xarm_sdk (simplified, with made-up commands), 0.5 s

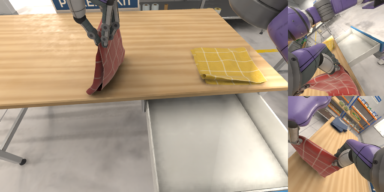R 642 56 993, 6 -1 -100, 10 100 0, 0, tips 15 39 125, 22 53 126, 3 52 126, -13 47 122. L 483 59 994, 0 1 -100, 1 100 1, 0, tips 15 -37 124, 21 -49 125, 4 -48 125, -12 -47 122. Base. Head -5 52. Camera 199 -6 1151, 61 -5 -79, -9 -100 0
right.set_servo_cartesian([641.5, 56.3, 992.7, -179.9, 3.7, 174.3])
right.set_gripper_position(0)
right.move_thumb(15.1, 39.0, 125.5)
right.move_index(21.5, 53.4, 126.0)
right.move_middle(3.0, 52.1, 125.7)
right.move_ring(-12.7, 46.9, 122.0)
left.set_servo_cartesian([483.4, 58.9, 993.6, 179.7, -0.1, 179.4])
left.set_gripper_position(0)
left.move_thumb(15.1, -37.2, 123.5)
left.move_index(21.2, -49.5, 125.4)
left.move_middle(3.8, -47.9, 125.0)
left.move_ring(-12.3, -47.0, 121.7)
base.move(0.0, 0.0, 0.0)
head.move(-4.9, 52.0)

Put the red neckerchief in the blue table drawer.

right.set_servo_cartesian([602.7, 42.4, 1039.1, -181.3, 2.7, 176.7])
right.move_thumb(21.0, 82.5, 100.6)
right.move_index(18.6, 29.1, 113.8)
right.move_middle(4.9, 39.2, 118.8)
right.move_ring(-12.6, 46.5, 121.8)
left.set_servo_cartesian([444.6, 44.0, 1040.3, 178.3, 0.0, 179.4])
left.move_thumb(20.3, -74.2, 103.4)
left.move_index(18.1, -24.8, 112.7)
left.move_middle(4.9, -36.9, 118.7)
left.move_ring(-12.1, -47.3, 121.6)
base.move(-0.2, -0.1, 0.0)
head.move(-5.1, 51.9)
